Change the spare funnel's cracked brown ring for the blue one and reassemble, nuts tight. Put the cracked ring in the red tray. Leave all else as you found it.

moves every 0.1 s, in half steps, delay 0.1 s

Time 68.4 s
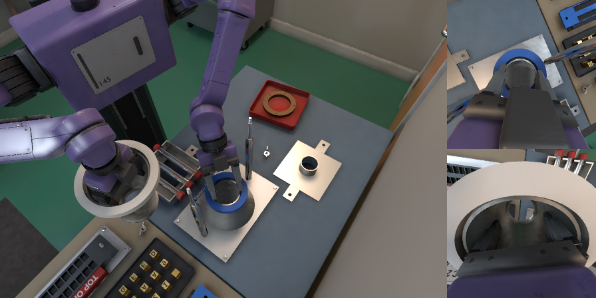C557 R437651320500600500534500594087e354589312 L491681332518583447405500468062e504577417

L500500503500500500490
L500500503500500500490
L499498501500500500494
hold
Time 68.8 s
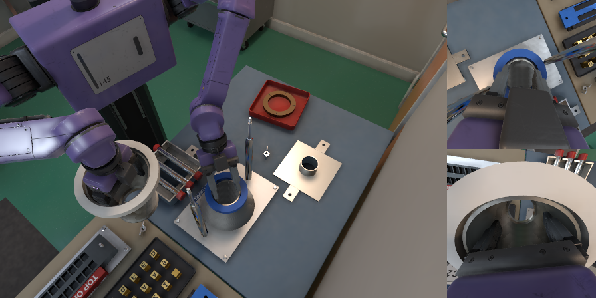C557 R437651320500600500534500594087e354589312 L491681332518583447405500468052e504577417

hold
L500498500
hold
L501498501
L500496503
L500484503
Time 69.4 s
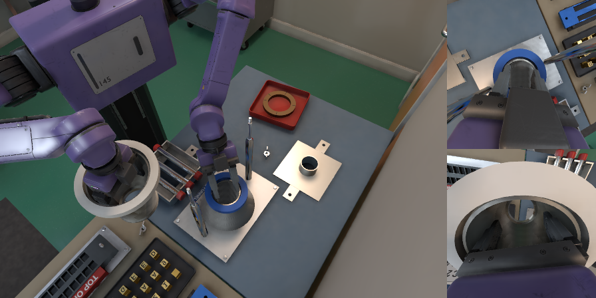C557 R437651320500600500534500594087e354589312 L491681332518583447405500468046e504577417

L499468504
L493450518507502501500
R500492503 L487438541516502504503e490454547
R510478507 L479438572528504509500e506456565
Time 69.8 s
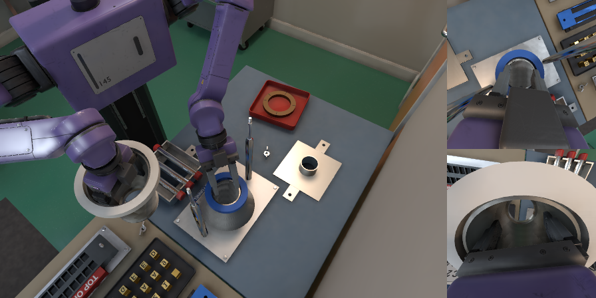C557 R437651320500600500534500594087e354589312 L491676333517584448405500468046e503574419

R524460513 L473448600535506513500e523468576
R549432521 L470466620541508513500e531482576
R575410533 L470484629542508514500e532494569
R598404544 L472500633545508514500e531502559
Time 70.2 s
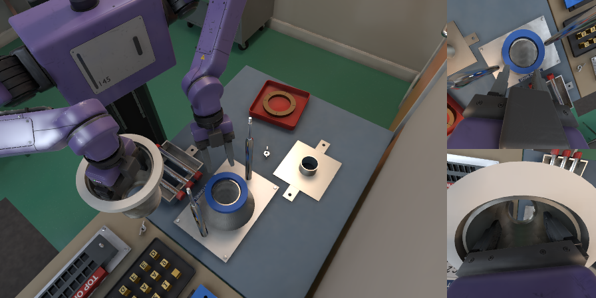C557 R441645322500600501534500594087e357586313 L487668347512592463404500471049e505568429

R613408554 L473510634547508513503e528506551
R629424552 L474516636547508513500e524506544
R639440545 L476518634544508510500e521506541
R646472533 L479516617537508509500
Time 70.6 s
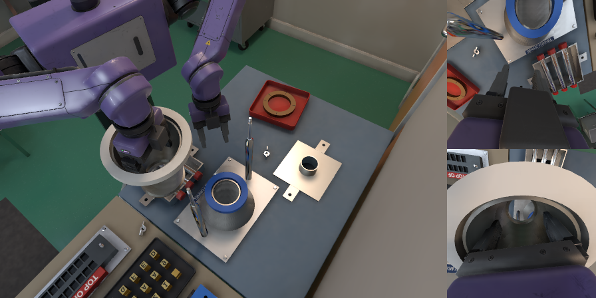C557 R458632329499600500534500594087e373578318 L483670367504599485403500475052e509568438

R647506523 L483514593527506507500
R634550513 L487510561518504504500
R615588507e612556521
R583618504e583566507
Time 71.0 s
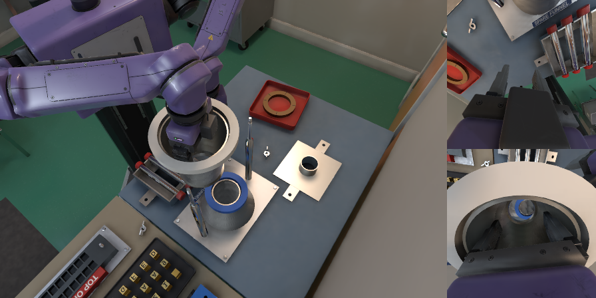C557 R481634333499600501534500594087e395577325 L481672381500600498402500478052e511568443

R557634503e561570496 L497500506
R533624501e537560492
R516600501e521548490
R506568500
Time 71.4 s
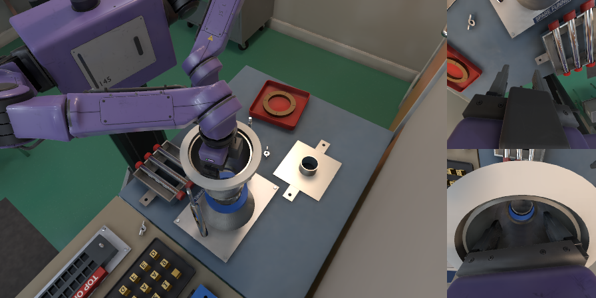C557 R490653334499600501534500594087e407587326 L480672382500600500402500478052e511568443

R500544500
hold
R497508500
hold
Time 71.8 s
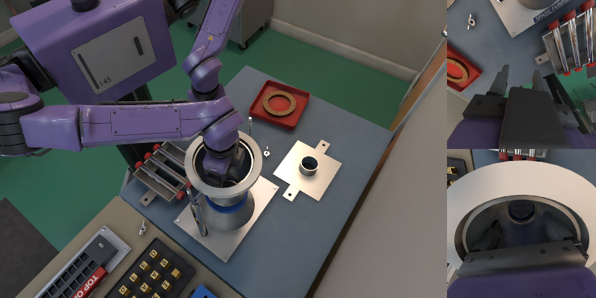C557 R491661334500600500534500594087e408592325 L480672382500600500402500478052e511568444

hold
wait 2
R499496501
R499504501
R499512501
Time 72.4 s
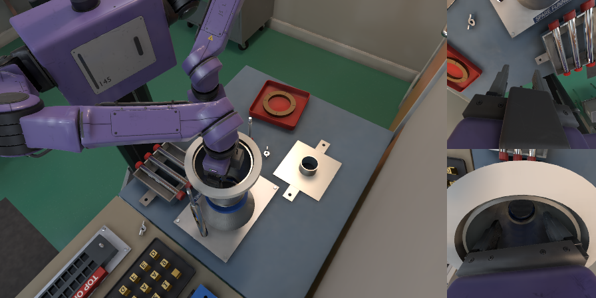C557 R491662333500600500534500594087e408592324 L480672382500600500402500478052e511568443

R499518501
R499520501
R499516501
R499512501
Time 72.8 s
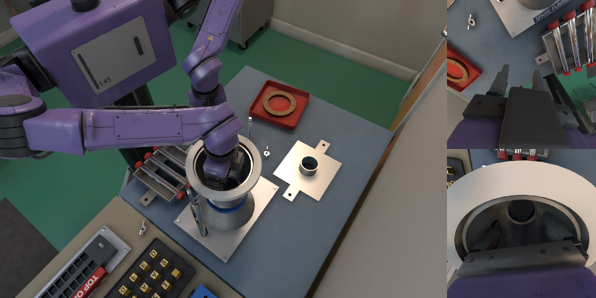C557 R491665333500600500534500594087e409593324 L480672382500600500402500478052e511568443

hold
hold
R499502501
hold
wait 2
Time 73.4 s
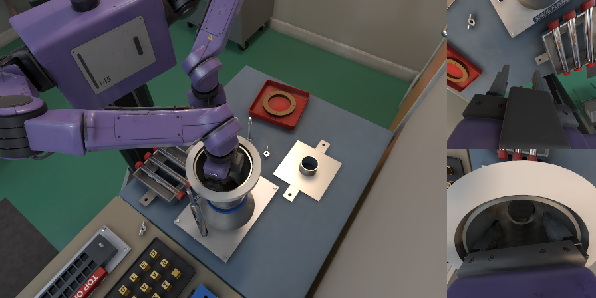C557 R490666333500600500534500594087e409594324 L480672382500600500402500478052e511568443

R499502501500500500490 L497502500500502500500
R499500501500500500490 L492506500500506500500
R499498501500500500490 L486510500500512500500
R500494500500500500484 L480514500500518500500
R500482500 L476518499500524500500
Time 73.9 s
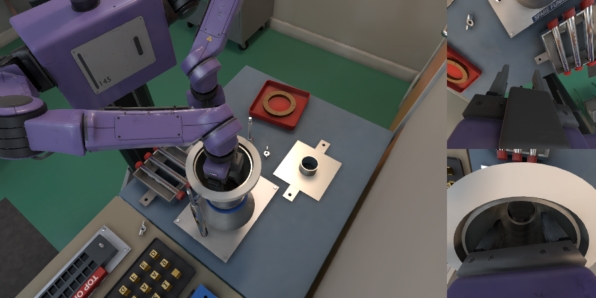C557 R490666334500600500534500594077e409594324 L479672382500600500402500481052e511569443

R500466500e496488501 L473522499500528500500
R500438500e493478504 L473522499500530500500
R499414499e492468508 L472522500500532500500
R499398499e491460514 L472520500499532501500
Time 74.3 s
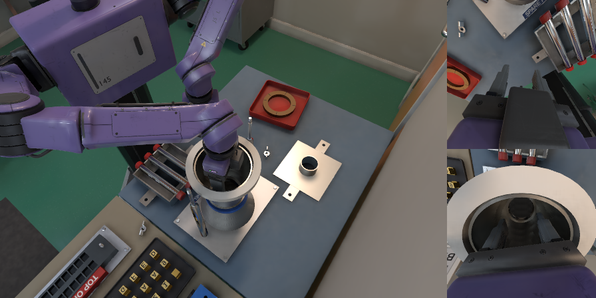C557 R490662334500600500534500594061e408592324 L475676382500600500400500494052e511570438

R496394501500498500500e489456517 L472522500500532500500
R476398504500490500500e472456506 L475520500500532500500
R449408511500478500500e451454493 L475522500500532500500
R414428515500464500500e421460474 L475520497500532500500
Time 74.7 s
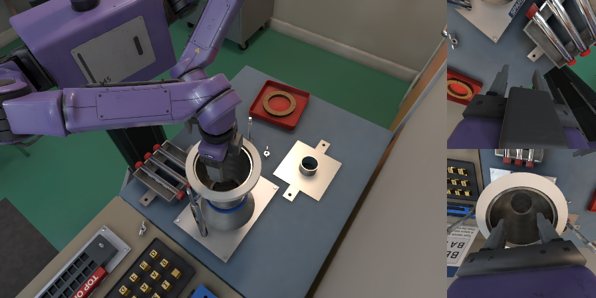C557 R490646334500600500533500595061e406586326 L471679382500600500401500511052e511572434

R388452518499456501497e400470462 L473522499500532500500
R373484520499450501500e390490452 L475522497500532500500
R371512518500448503500 L476522499499532501500
R378536517501448501500 L477524497499532501500
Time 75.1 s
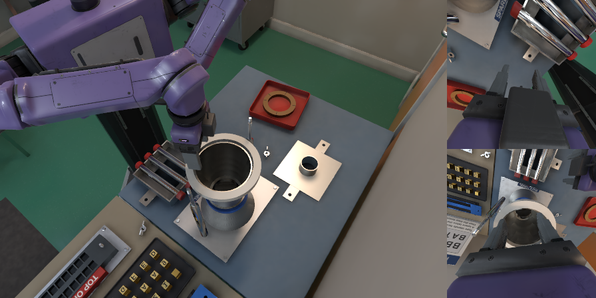C557 R475637336501600500513500599061e392580321 L467682382500600500404500528052e511574430

R387556514501448501500 L479526499500532500500e503524472
R395570511501448501500 L479528499500532500500
R404580508501446501497 L480530500500530500500
R409588506500446503500e429562466 L482530499500528500500
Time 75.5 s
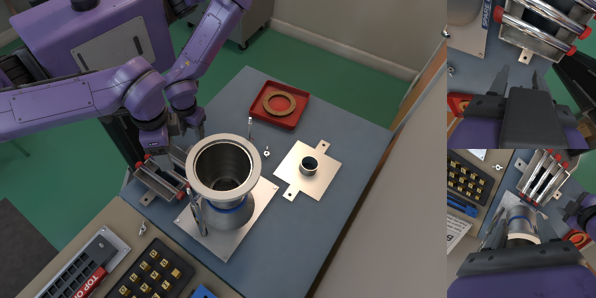C557 R457644338501600500485500599058e377584314 L464686381500600500410500544052e512578425

R418592506500446503500e435570469 L486528500500526500500
R422598504499448501500 L492524500500520500500
R428602501500448500500 L494520500500516500500
R434610501500448500500 L497518500
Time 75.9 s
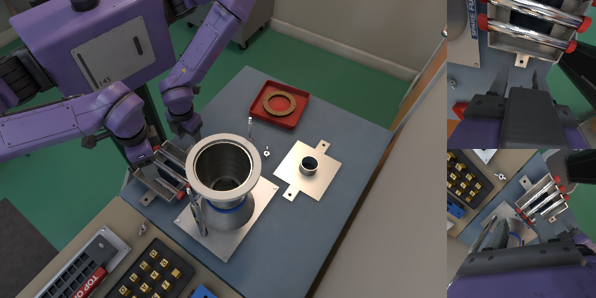C557 R444658339500600500458500591055e366595309 L462691381500600500418500557052e511581421

R438616503500448500497e449580486 L499518501
R445624501500450500500
R452626500500452500500
R465614499500458500500
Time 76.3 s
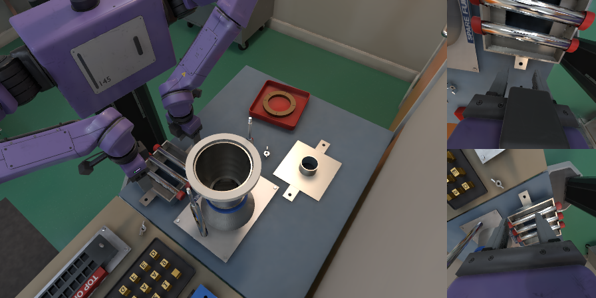C557 R434675339500600500434500575055e358606306 L461693381500600500420500560052e511583420

R477592500500468500500 L500502500
R487564501500480500500
R494542500
hold
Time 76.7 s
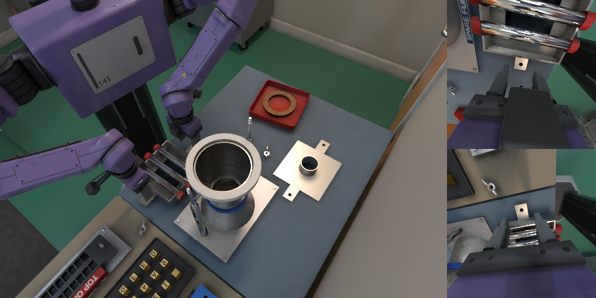C557 R430690339500600500422500562052e355615306 L461694381500600500420500560052e511583419

R500510500
hold
hold
hold
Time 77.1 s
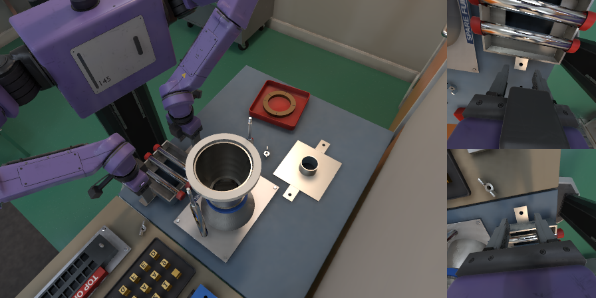C557 R429694339500600500420500560052e355616306 L461694381500600500420500560052e511583419

hold
hold
hold
L501500499
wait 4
R500516500e501514499 L500516500
R500532500e504522499 L501532501
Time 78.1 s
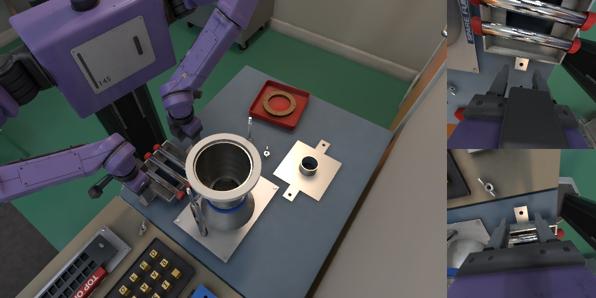C557 R429694339500600500420500560052e356616306 L461694381500600500420500560052e511583419

R500550500 L501550501
R500558500 L500558500
R500554500 L500554500
R500544500 L500544500
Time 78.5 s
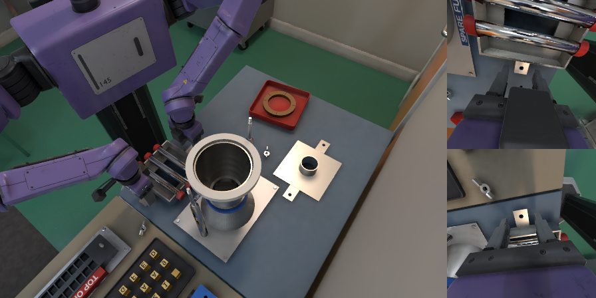C557 R429700339500600500420500560052e357619306 L462700381500600500420500560052e511587416

R499530501 L500530500
R499518501 L500518500
hold
R500504500 L500504500
